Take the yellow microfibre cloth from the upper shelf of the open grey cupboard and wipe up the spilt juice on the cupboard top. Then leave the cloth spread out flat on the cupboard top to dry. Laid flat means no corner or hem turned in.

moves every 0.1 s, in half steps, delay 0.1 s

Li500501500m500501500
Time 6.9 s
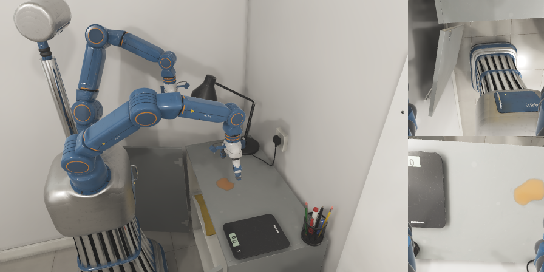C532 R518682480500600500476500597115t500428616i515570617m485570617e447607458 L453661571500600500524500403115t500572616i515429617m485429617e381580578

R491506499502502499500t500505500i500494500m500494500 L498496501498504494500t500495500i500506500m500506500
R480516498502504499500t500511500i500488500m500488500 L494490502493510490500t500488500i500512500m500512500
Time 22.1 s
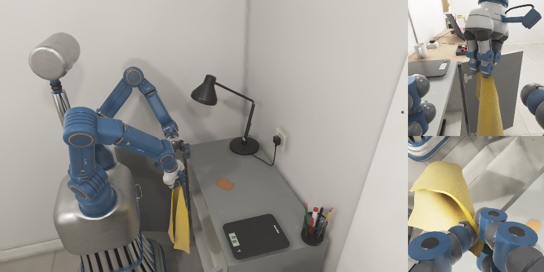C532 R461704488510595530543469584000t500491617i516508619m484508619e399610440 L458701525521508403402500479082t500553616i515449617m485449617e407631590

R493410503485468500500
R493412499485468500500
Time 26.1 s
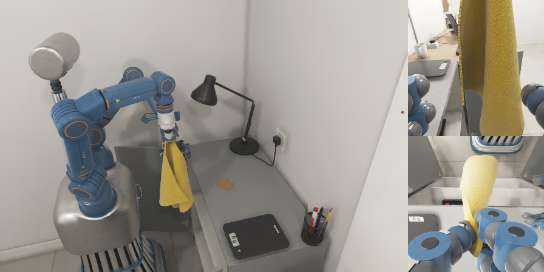C532 R458652485500600500480500598000t500491617i515508619m483507619e394608444 L458701525521508403402500479082t500553616i515449617m485449617e407631590

hold
hold
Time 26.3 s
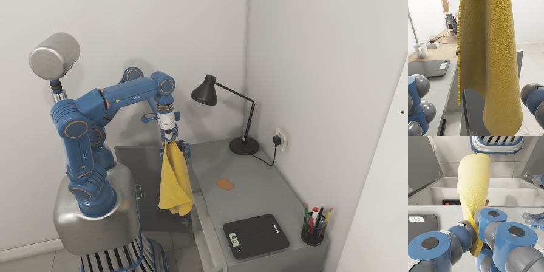C532 R458652485500600500480500598000t500491617i515508619m483507619e394608444 L458701525521508403402500479082t500553616i515449617m485449617e407631590

hold
hold
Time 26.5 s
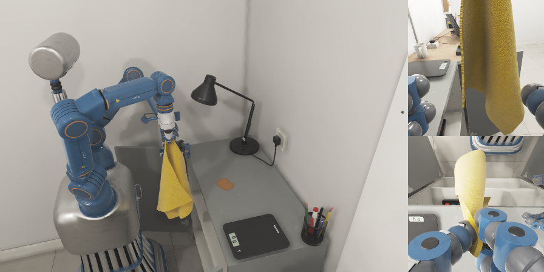C532 R458652485500600500480500598000t500491617i515508619m483507619e394608444 L458701525521508403402500479082t500553616i515449617m485449617e407631590

hold
hold
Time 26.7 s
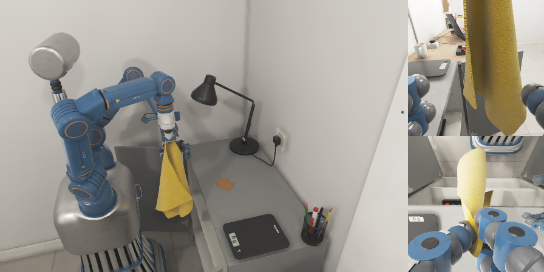C532 R458652485500600500480500598000t500491617i515508619m483507619e394608444 L458701525521508403402500479082t500553616i515449617m485449617e407631590

hold
hold
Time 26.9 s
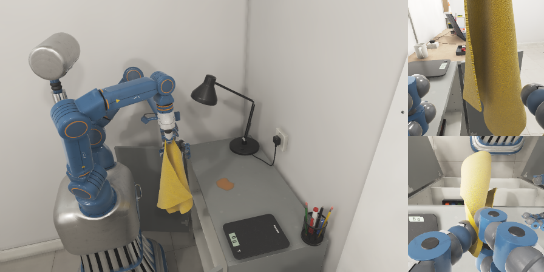C532 R458652485500600500480500598000t500491617i515508619m483507619e394608444 L458701525521508403402500479082t500553616i515449617m485449617e407631590

hold
hold
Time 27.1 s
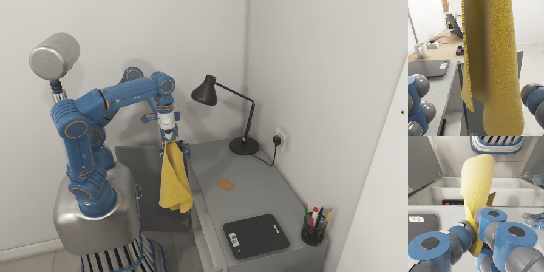C532 R458652485500600500480500598000t500491617i515508619m483507619e394608444 L458701525521508403402500479082t500553616i515449617m485449617e407631590

hold
hold
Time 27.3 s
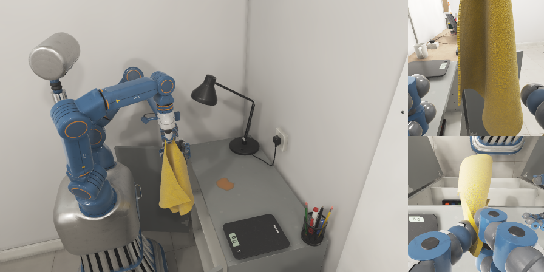C532 R458652485500600500480500598000t500491617i515508619m483507619e394608444 L458701525521508403402500479082t500553616i515449617m485449617e407631590

hold
hold
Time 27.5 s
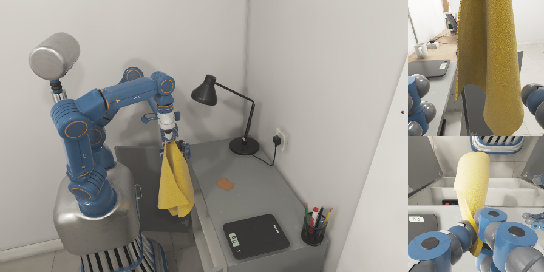C532 R458652485500600500480500598000t500491617i515508619m483507619e394608444 L458701525521508403402500479082t500553616i515449617m485449617e407631590

hold
hold
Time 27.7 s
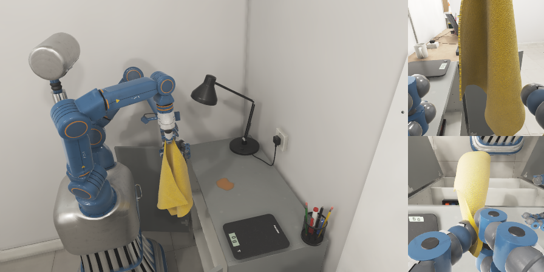C532 R458652485500600500480500598000t500491617i515508619m483507619e394608444 L458701525521508403402500479082t500553616i515449617m485449617e407631590

hold
hold
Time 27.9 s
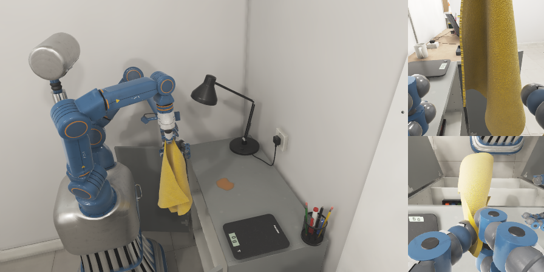C532 R458652485500600500480500598000t500491617i515508619m483507619e394608444 L458701525521508403402500479082t500553616i515449617m485449617e407631590

hold
hold
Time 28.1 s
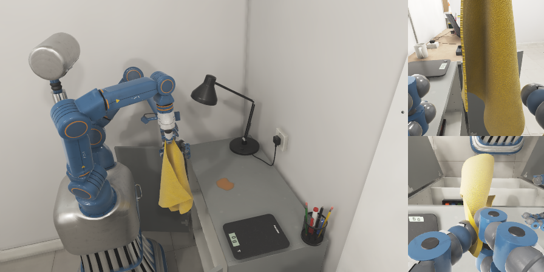C532 R458652485500600500480500598000t500491617i515508619m483507619e394608444 L458701525521508403402500479082t500553616i515449617m485449617e407631590

hold
hold
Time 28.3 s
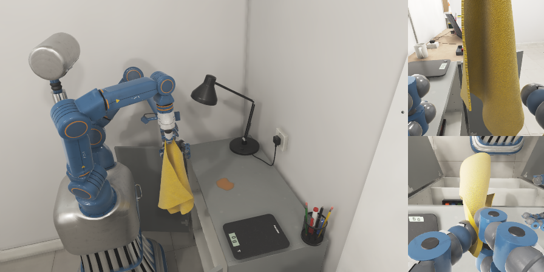C532 R458652485500600500480500598000t500491617i515508619m483507619e394608444 L458701525521508403402500479082t500553616i515449617m485449617e407631590

hold
hold
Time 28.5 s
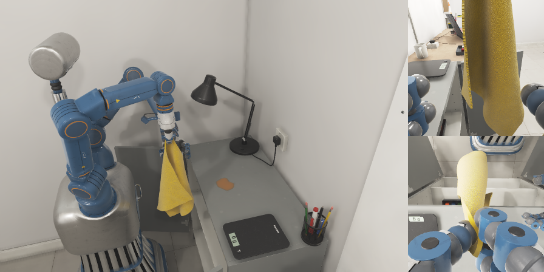C532 R458652485500600500480500598000t500491617i515508619m483507619e394608444 L458701525521508403402500479082t500553616i515449617m485449617e407631590

hold
hold
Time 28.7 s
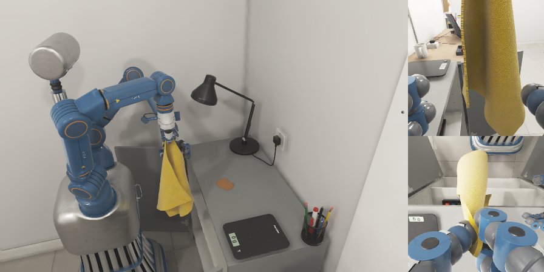C532 R458652485500600500480500598000t500491617i515508619m483507619e394608444 L458701525521508403402500479082t500553616i515449617m485449617e407631590

hold
hold
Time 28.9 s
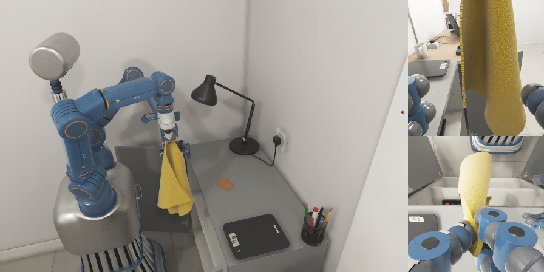C532 R458652485500600500480500598000t500491617i515508619m483507619e394608444 L458701525521508403402500479082t500553616i515449617m485449617e407631590

hold
hold
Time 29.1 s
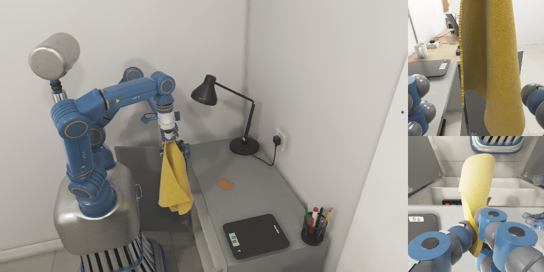C532 R458652485500600500480500598000t500491617i515508619m483507619e394608444 L458701525521508403402500479082t500553616i515449617m485449617e407631590

hold
hold
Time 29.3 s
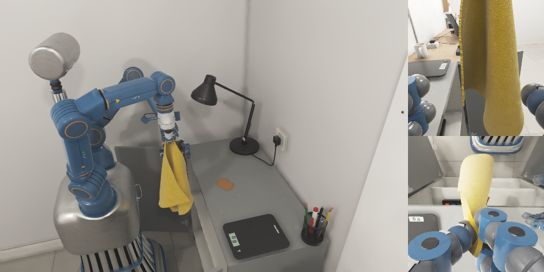C532 R458652485500600500480500598000t500491617i515508619m483507619e394608444 L458701525521508403402500479082t500553616i515449617m485449617e407631590

hold
hold
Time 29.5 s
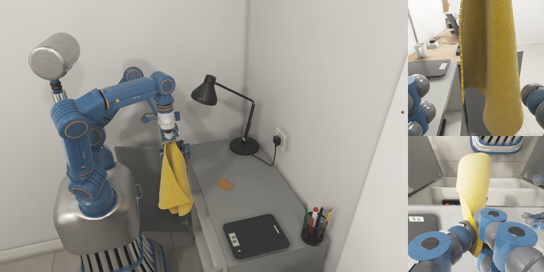C532 R458652485500600500480500598000t500491617i515508619m483507619e394608444 L458701525521508403402500479082t500553616i515449617m485449617e407631590

hold
hold
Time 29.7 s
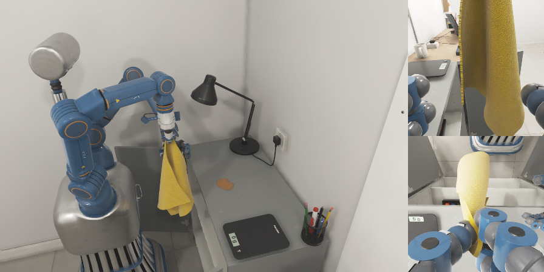C532 R458652485500600500480500598000t500491617i515508619m483507619e394608444 L458701525521508403402500479082t500553616i515449617m485449617e407631590

hold
hold
